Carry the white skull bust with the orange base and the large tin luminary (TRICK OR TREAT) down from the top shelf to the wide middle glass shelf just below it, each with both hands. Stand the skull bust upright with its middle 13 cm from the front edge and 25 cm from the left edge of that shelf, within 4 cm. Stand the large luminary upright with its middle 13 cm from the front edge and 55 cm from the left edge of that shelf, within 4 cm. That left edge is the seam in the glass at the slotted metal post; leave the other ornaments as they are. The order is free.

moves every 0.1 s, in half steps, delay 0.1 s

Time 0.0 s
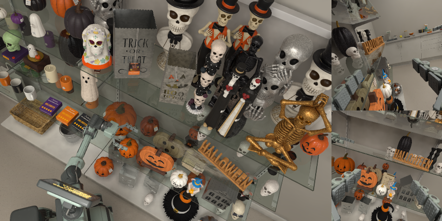C553 R544820317534507594594496466116e518899240 L507821433592508461460502408116e436895485

hold
R496498505 L493496506500498500500
R493494510500496500500 L481488511500494500500
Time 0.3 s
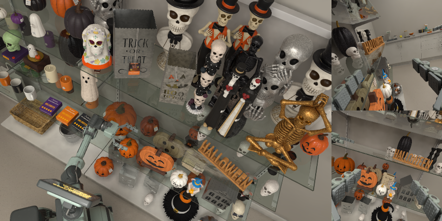C553 R544820317534507594594496466116e518899240 L507820433592508461461502408116e436895485

R485490517502494501500 L464478521499488497500
R479486526504492502500 L453472529499482497500
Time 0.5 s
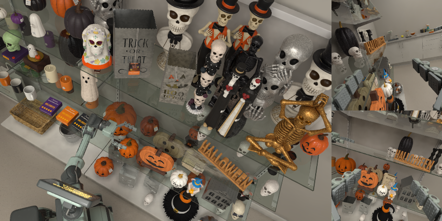C553 R543819318532507594595496468116e518898240 L504819435593507464464502407116e435894485

R472482536504490502500 L441464536499478497500
R469478543504488502500 L429456544499474497500
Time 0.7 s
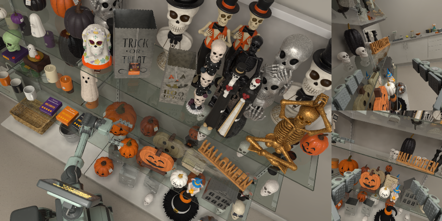C553 R540817323528506596596498472116e521896242 L496814439596506473473502404116e428889487

R464476547504488502500 L422450547499472497500
R462476548504488502491 L423450546499472497500
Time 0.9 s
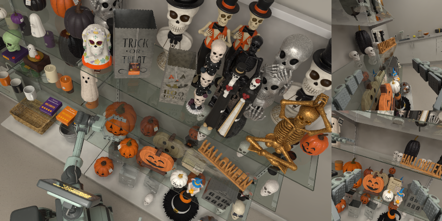C553 R536815328523505597597499477116e523893244 L487808445599505484484502401116e420884487

R460476552504488502500 L423448546499474497500
R458474556504488502481e529472536 L421446545499474497500
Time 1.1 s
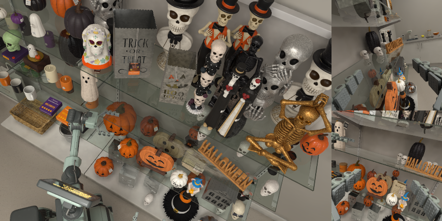C553 R533813332520504598598500480116e524892245 L481804448600504492492501400116e415881487

R457472559504488502500e531470541 L422446543501474498500
R456472561504488502469e531466543 L425444542502474496500e387456462
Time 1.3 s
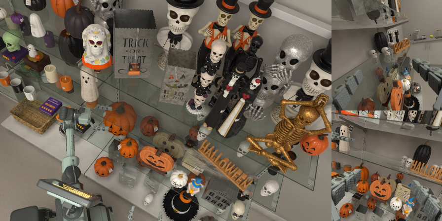C553 R528810339515503599599500484116e528888249 L472798453600503502502501400116e404876486

R454470565504488502500 L425442542500476496500e396456453
R452468570504488502468 L426440540500476496500
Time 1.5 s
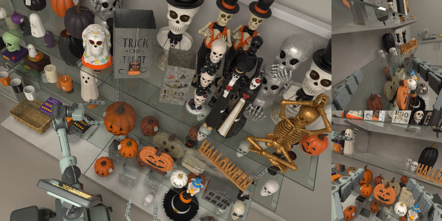C553 R522806348510502599600502490092e533882257 L462790459599502514514501401116e385868478

R449466575504490502500 L428440537499478497500
R447468579504492502483 L432440532501480498500
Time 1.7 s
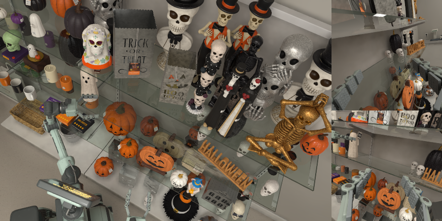C553 R516802357506501600600502494073e535876263 L453783464597501522522501403116e377863473

R446468581504492502500 L436440527502482496500
R446468581502492501491 L443442522502484496500
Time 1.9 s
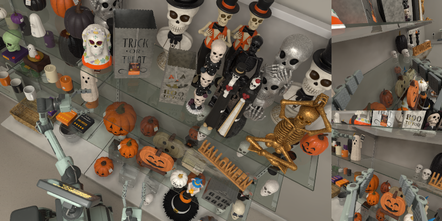C553 R511799364504501600600503496062e537873266 L448778466596501528528501404116e373860470

R448468582 L452446517499488497500
R448468582502498501500 L458446514499490497500
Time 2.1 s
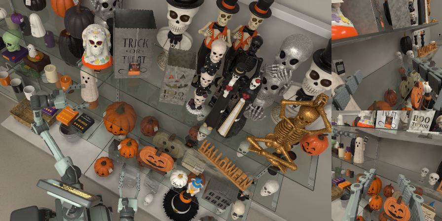C553 R505796373501501600600503499059e538866273 L442772468594500533533501406116e369855465

R447468584502498501500 L464450510501492498500
R450468583 L470452503
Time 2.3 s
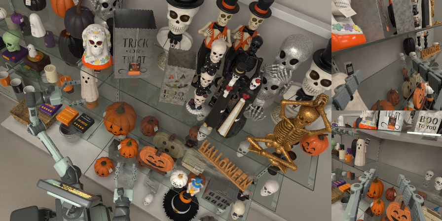C553 R499792382500501600600503500059e539858281 L437766470593500536536501407116e366850460

R450470583e490446577 L474454503
R452472583e486448577 L476456504
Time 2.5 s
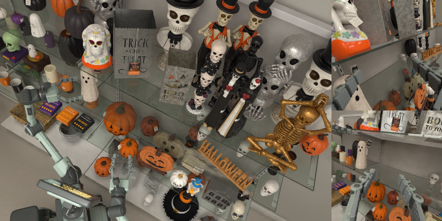C553 R492788394500501600600504500059e537848293 L433759470593500537537501407116e364843455

R451472585504500502500 L479460508
R451472585504498500500 L480462510499498497500
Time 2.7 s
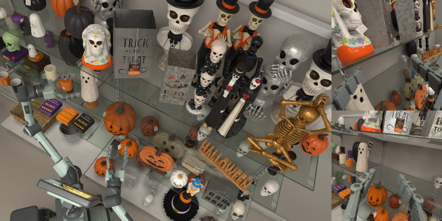C553 R488786401500501600600504500059e536845297 L431756471593500537537501407116e364841453

R451474585 L480464515
R451476585504498500500 L482468520500498500500
